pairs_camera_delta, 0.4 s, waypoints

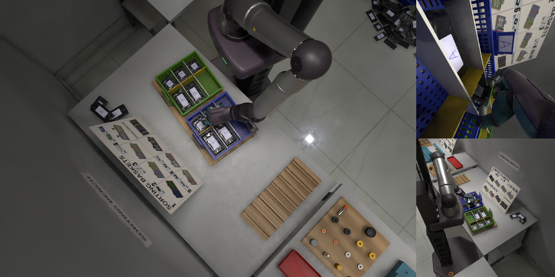R 9 -120 1186, -42 -46 78, -81 58 -10, 30, tips 15 17 108, 16 78 109, 7 45 62, -10 43 56, -22 42 51. Base. Camera 1972, 0 -16 -99

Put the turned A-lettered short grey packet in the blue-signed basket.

position x=+1 y=+1 z=-3 rotation rx=-0.1 ry=+0.2 rz=+0.5 grip=-3 thumb thumb_x=+0 thumb_y=+1 thumb_z=+1 index index_x=+0 index_y=+0 index_z=+1 middle middle_x=+0 middle_y=+0 middle_z=+0 ring ring_x=+0 ring_y=+0 ring_z=+1 little little_x=+1 little_y=-1 little_z=+0 | base forward=+0 left=+0 turn_left=+0.0
